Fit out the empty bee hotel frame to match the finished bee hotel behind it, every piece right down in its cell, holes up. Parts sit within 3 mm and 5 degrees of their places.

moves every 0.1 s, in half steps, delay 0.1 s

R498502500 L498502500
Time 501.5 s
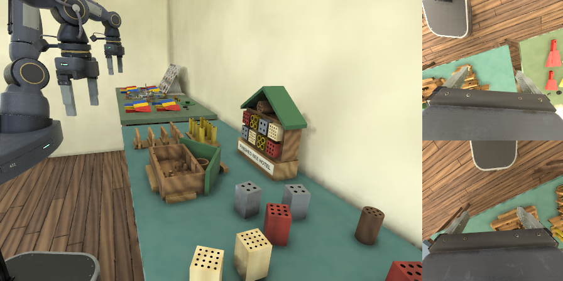C520 R416540404500600500499500600110e365448355 L382531549500600500499500600110e335447492

B504499504
B513495513
R502502498 B526491526
L505500497 B538488538
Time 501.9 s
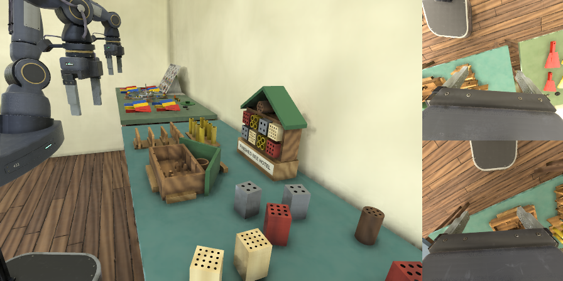C520 R420540405500600500496500600110e369448355 L381531550500600500496500600110e336447491

B548485548
B553484553
B557483557
L498502500 B558483559
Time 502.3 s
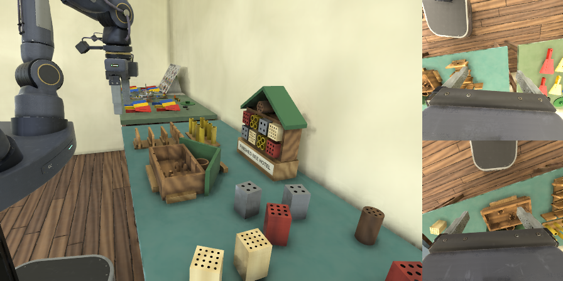C520 R442540414500600500481500598110e396448357 L382531551500600500481500598110e345447487

B554484554
B548485548
B538488539
B526492527
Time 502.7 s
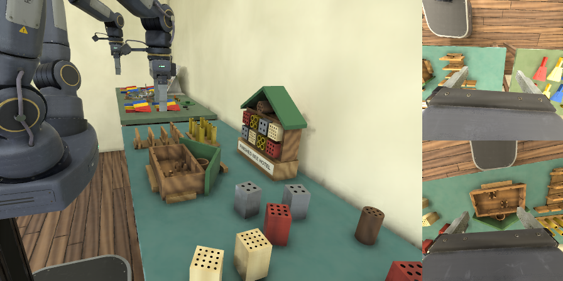C520 R464540427500600500466500594110e429448364 L383531553500600500466500594110e357447483

B514495514
hold
hold
hold
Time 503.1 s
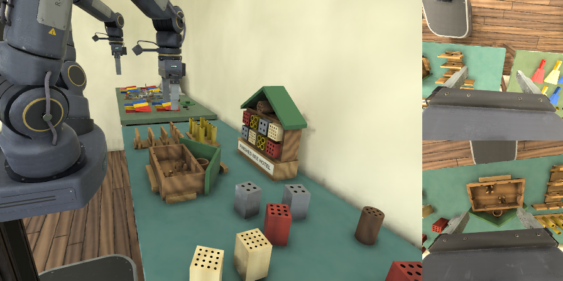C520 R468540431500600500462500593110e439448367 L383531553500600500462500593110e361447483

hold
hold
hold
R506502489 L509502495500506500460
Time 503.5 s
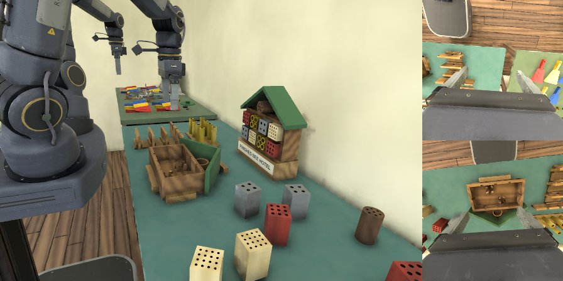C520 R468540431500600500462500593110e438448367 L383531554500600500462500593110e361447483

R514502474 L520502489500512500460
R528502452 L540500480500524500460
R541502434 L559500473500536500500
R553502413 L578500466500546500460
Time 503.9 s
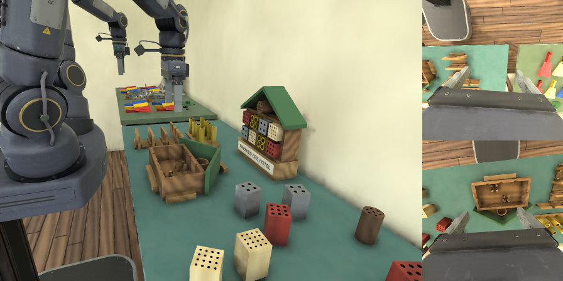C520 R473540423500600500462500593110e438448363 L390531551500600500476500597099e360447483

R561502398 L592502460500554500460
R566510391 L598504457500558500460
R567520389 L602510458500558500463
R566538391 L602524458500558498500
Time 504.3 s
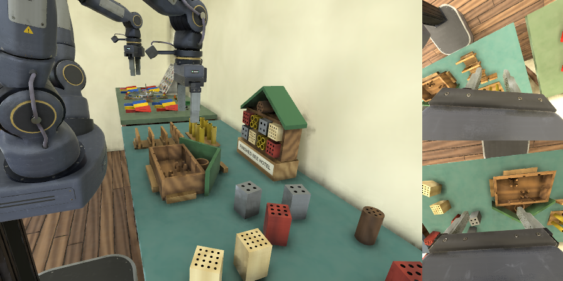C520 R486542401500600500462500593110e436448353 L410531542499600500517500598041e361448485

R566556393 L600540455500560498500
R563576397500498500500 L602560456500560500500
R558584406 L600574457498560500500
R547580424 L598582457498558498500
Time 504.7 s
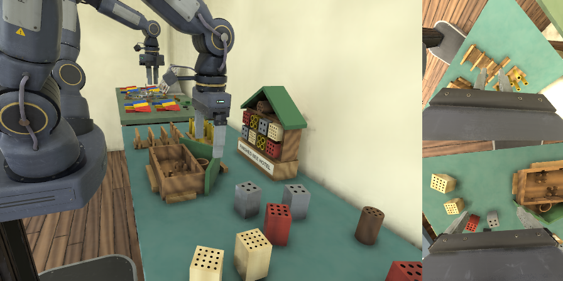C520 R500555378499600501462499592110e442450350 L433541532499600500559501581026e369451495

R534570441 L598586459500556498500
R522550463 L583586465500550498500
R516534476 L568588470500540498500
R508516489 L546586479500528498500
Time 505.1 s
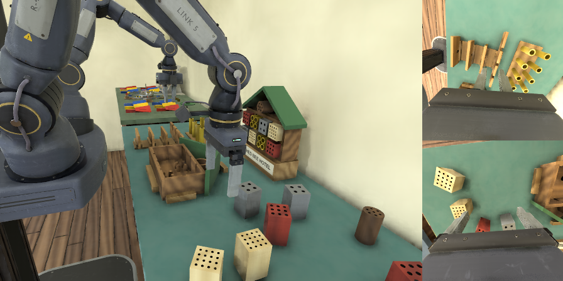C520 R507568366499600501461499592110e452455351 L453560524499600499586501551026e386460507

L531584487500520498500
R498500498 L517576493500510498500e538540528
L509564495500504500500
L502544498500502500500
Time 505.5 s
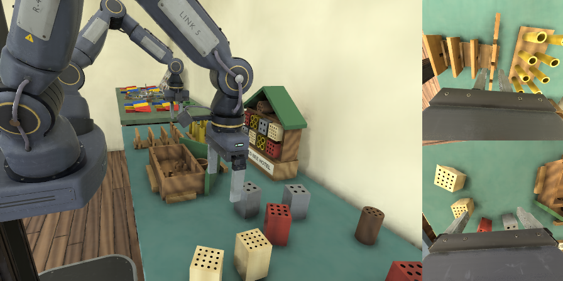C520 R508569365500600500462500592110e454456351 L459577521500600499592501539026e397470514

L498526500
hold
L498504500
hold
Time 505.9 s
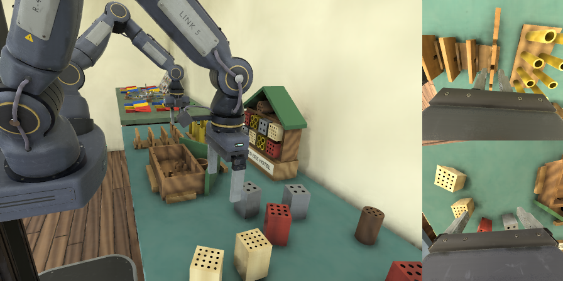C520 R508569365500600500462500592110e454456351 L459582521500600499592501539026e400473516

hold
L498502500
hold
R498502500 L496502499
R496502499 L496502499
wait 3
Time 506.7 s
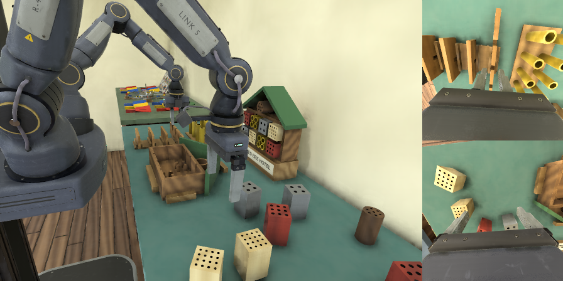C520 R508569365500600500462500592110e454456351 L459582521500600499592501539026e400473516

L498508498
L498516498
L498528500
L498538500502502498500
L500542500
